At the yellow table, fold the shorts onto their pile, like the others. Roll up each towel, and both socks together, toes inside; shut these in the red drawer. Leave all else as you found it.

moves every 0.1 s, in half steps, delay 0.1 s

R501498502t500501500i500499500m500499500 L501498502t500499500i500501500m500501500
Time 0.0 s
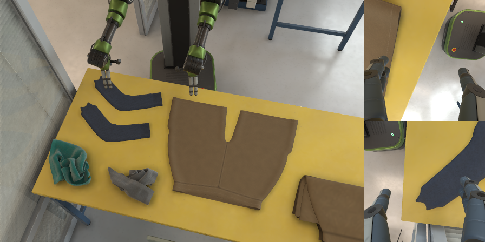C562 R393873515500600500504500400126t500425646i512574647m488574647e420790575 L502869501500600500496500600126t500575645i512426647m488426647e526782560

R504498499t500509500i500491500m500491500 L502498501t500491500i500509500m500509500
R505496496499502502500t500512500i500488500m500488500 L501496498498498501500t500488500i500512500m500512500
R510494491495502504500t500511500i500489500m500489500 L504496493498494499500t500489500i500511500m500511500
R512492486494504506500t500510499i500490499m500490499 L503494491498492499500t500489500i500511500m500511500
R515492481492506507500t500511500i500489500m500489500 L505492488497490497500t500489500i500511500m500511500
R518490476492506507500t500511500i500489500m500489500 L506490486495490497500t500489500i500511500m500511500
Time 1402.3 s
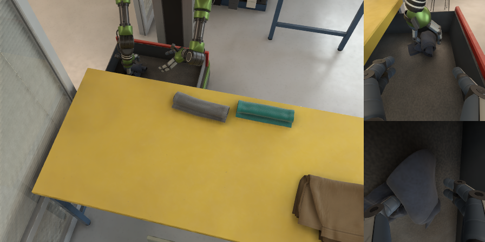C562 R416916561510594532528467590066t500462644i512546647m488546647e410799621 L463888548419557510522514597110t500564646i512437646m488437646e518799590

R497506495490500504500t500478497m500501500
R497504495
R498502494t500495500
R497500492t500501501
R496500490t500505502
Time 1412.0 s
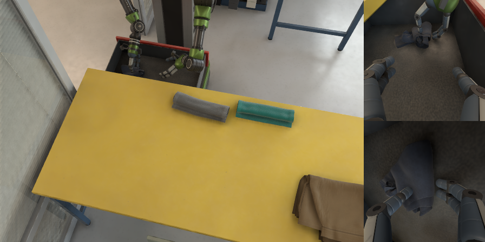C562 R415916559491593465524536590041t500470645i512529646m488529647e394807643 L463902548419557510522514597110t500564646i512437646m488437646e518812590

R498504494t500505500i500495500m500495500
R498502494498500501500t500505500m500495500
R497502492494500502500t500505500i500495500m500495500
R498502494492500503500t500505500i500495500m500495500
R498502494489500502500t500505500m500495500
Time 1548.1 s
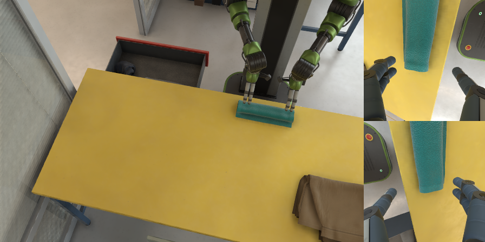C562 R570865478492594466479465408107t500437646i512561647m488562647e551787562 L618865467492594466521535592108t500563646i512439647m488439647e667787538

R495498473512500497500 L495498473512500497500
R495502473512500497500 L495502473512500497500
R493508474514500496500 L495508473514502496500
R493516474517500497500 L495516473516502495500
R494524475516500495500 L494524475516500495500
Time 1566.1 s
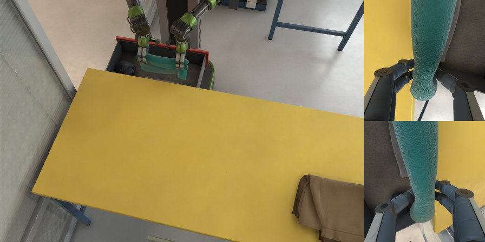C562 R439869534491591460480459411015t500484644i512517646m488516646e412796621 L487869524491591460519541589017t500517644i512482646m488483646e541795596

R499552503e500554500 L499552503e500554500
R499550503e501554502 L501550502e501554502
R499540503e499552503 L501538502e501552502
hold
R500508500
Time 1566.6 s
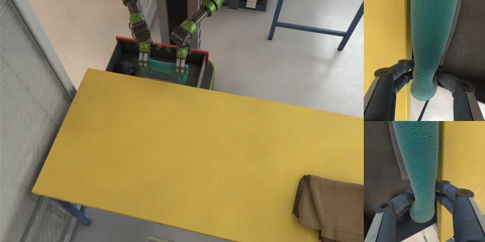C562 R439878535491591460480459411015t500484644i512517646m488516646e412805621 L487877524491591460519541589017t500517644i512482646m488483646e541804597

L501502502
R500500500
hold
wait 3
R501502502 L500502500
R501504502 L500504500
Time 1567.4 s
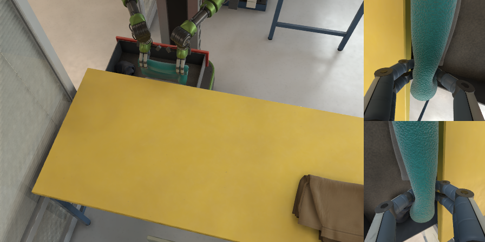C562 R439878535491591460480459411015t500484644i512517646m488516646e412807621 L487878524491591460519541589017t500517644i512482646m488483646e541806597

R501506502 L500506500
R501508502 L503508501
R501512502 L503512501
R501514502 L503514501
R503516501 L503516501
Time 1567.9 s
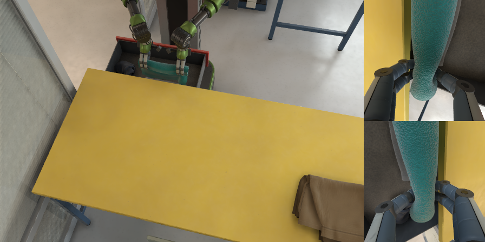C562 R439880535491591460480459411015t500484644i512517646m488516646e412807621 L487879524491591460519541589017t500517644i512482646m488483646e541806597

R503516501 L503516501500502500500
R503518501 L503518501
R503520501 L503520501
R503522501 L503522501
R503522501 L503522501
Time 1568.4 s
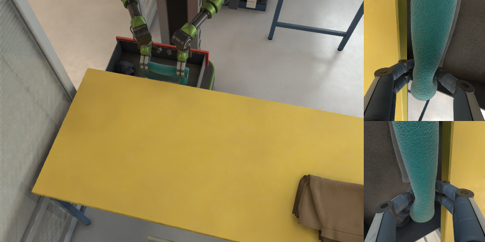C562 R439883534491591460480459411015t500484644i512517646m488516646e412807620 L487883523491591460520541589017t500517644i512482646m488483646e541806596

R501522502 L502522499
R501520502 L503522501
R501520502 L501520502
R500518504 L502518503
R501518509 L502516508
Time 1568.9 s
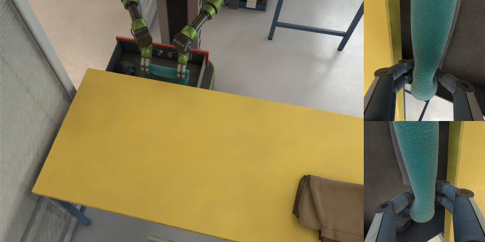C562 R440888534491591460480459411015t500484644i512517646m488516646e413807619 L488888523491591460520541589017t500517644i512482646m488483646e540807596

R504516514 L503516512
R504516518502500499500 L504516518
R505514523 L505516520502500499500
R505514523 L507514524
R506514525 L507514526
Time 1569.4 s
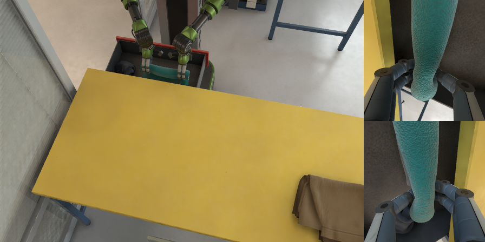C562 R440892537491592461480460411015t500484644i512517646m488516646e412807620 L488892526491591460520540589017t500517644i512482646m488483646e541807596

R506514525 L507514526
R506514525502500499500 L506514525
R505514523 L506514522503500501500
R505514520502500499500 L506514522
R505514520503500501500 L505514520
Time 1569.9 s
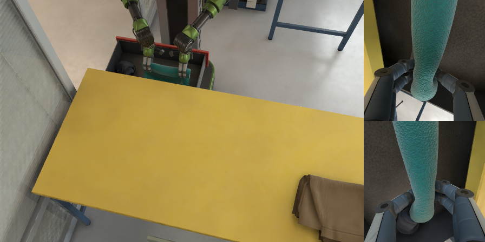C562 R441895542491592461479461410015t500484644i512517646m488516646e411807622 L490895531491592461520540590017t500517644i512482646m488484646e543806598

R505514520504500500500 L505516520503500498500
R505516520506500499500 L504516518503500498500
R504516518 L504514518506500499500
R504514518506500499500 L504514518506500499500
R504514518506500499500 L505514520508500498500
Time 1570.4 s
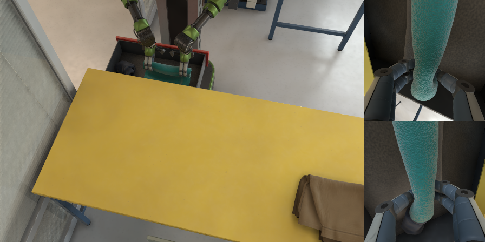C562 R442898546492593464479463409015t500484644i512517646m488516646e410807622 L491898535492593464521537591017t500517644i512482646m488484646e544806598

R504514518508500498500 L505516520508500498500
R504516518508500498500 L504516518508500498500
R504516518508500498500m500497500 L504516518509500499500
R504516518508500498500 L504516518509500499500
R504514518508500498500i500497500 L504514518508500498500
